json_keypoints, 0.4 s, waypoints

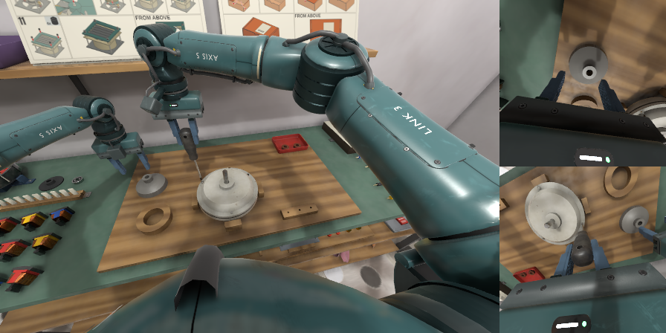R 512 64 253, 0 0 -100, 12 99 0, 31. L 583 274 120, 1 0 -100, 9 -100 0, 64. Base. Camera 109 -18 518, 70 -16 -70, -22 -98 0
{"right": {"points": [511.7, 64.1, 373.2, 508.8, 38.5, 253.2, 515.0, 89.5, 253.2]}, "left": {"points": [581.9, 273.6, 240.2, 586.6, 232.0, 120.2, 579.2, 315.4, 120.2]}, "base": [0.0, 0.0, 0.000]}

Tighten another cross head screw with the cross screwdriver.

{"right": {"points": [510.6, 62.2, 373.2, 526.0, 47.9, 253.3, 495.7, 76.5, 253.2]}, "left": {"points": [581.8, 273.6, 240.0, 586.5, 232.1, 120.0, 579.1, 315.4, 120.1]}}
